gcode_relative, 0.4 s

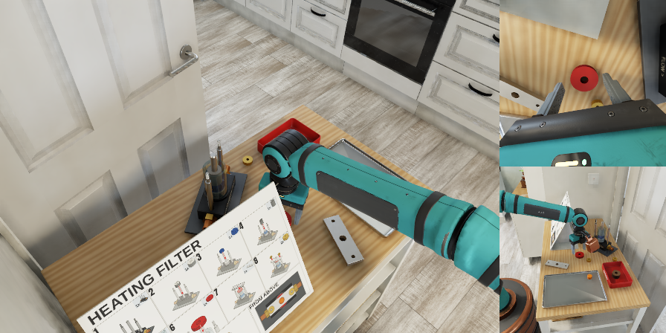R 643 172 43, 0 0 -100, 74 67 0, 72. Camera 154 507 893, 59 -30 -75, -45 -89 0

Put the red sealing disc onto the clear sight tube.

G91 G1 X2.1 Y-1.6 Z-13.8
